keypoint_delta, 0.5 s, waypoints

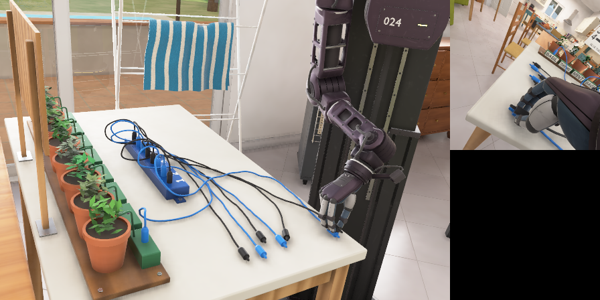R 291 514 807, 1 99 -16, -91 -6 -42, 9, tips 12 28 104, 19 50 105, 5 50 105, -9 36 48, -19 35 44. Base. Camera 536, 4 40 92, 100 -9 0

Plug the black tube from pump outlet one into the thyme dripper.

R499495500492500497509501505t501509497i499494498m500496498r499501499l500500500
